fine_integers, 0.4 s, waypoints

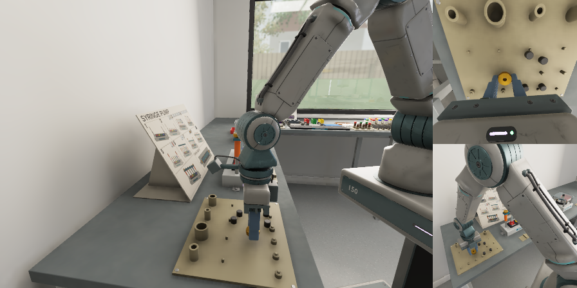R 530 46 34, -1 0 -100, -29 -96 1, 29. Camera 679 421 338, -17 -95 -26, -98 18 -1
53016,4622,3415,31038,-4532,-126,2880

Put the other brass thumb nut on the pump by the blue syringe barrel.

50546,-5322,13742,31337,2542,-92,1881
